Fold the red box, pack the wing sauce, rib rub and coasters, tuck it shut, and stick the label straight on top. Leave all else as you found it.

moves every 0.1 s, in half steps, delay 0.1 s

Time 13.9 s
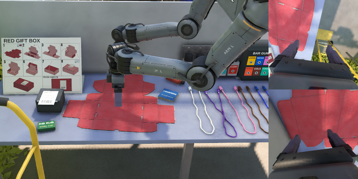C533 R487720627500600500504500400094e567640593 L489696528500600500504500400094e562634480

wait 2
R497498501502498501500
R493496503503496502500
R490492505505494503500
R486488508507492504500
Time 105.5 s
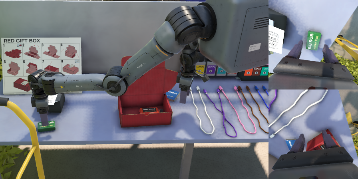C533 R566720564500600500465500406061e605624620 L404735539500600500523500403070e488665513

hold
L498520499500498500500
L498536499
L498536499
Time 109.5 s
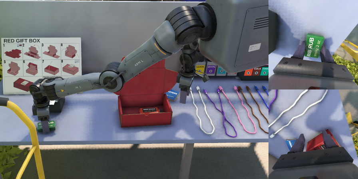C533 R566720564500600500465500406061e605624620 L404747539500600500524500403051e486662516

hold
L501498503e504498521
L500482500e509504515
L503462502
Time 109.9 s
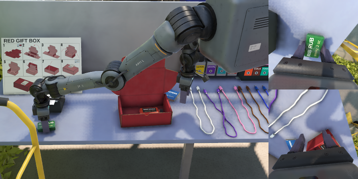C533 R566720564500600500465500406061e605624620 L404746539500600501524501403051e487662520

L517450503498514503500
L538446507498530503500
L558454512498536503500
L566462515500536504500
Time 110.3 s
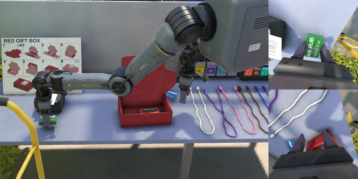C533 R566720564500600500465500406061e605624620 L409735540498600499509500400051e499672516

L573470515500536504500
L576476514498536503500
L577480517497538505500
L576482518499538506500
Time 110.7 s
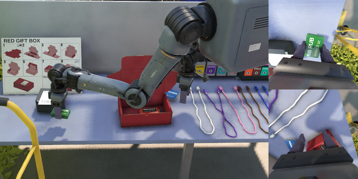C533 R566720564500600500465500406061e605624620 L425729543493600500482498402051e516681511

L577486517500536504500
L577488517498536503500
L577488517498536503500
L577488517500536504500
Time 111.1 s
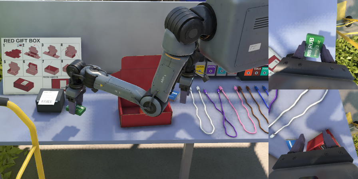C533 R566720564500600500465500406061e605624620 L443725547489599501455496411051e530686506

L577490517500536504500
L577490517499536506500
L576492518499536506500
L577494519498536503500
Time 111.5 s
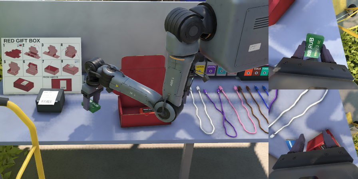C533 R566720564500600500465500406061e605624620 L460723551485599504432492427051e544687499

L578494518498536503500
L578494518500536504500
L578496518500536504500
L577496519500536504500
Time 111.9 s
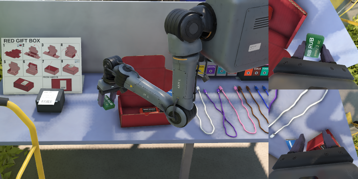C533 R566720564500600500465500406061e605624620 L477721555483598507415489449051e554686490

L576498518500536504500
L577502517500536504500
L577508517499536506500
L571514518499536506500
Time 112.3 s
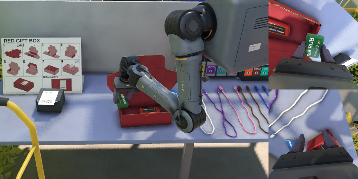C533 R566720564500600500465500406061e605624620 L495721559481598511405484474051e555683478

L543512510499522502500
L516504505501508498500
hold
hold
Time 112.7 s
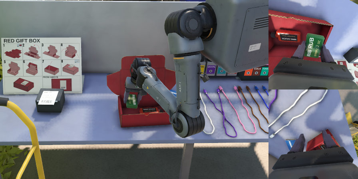C533 R566720564500600500465500406061e605624620 L503723560481597514402483488051e555681474

hold
hold
hold
hold
hold
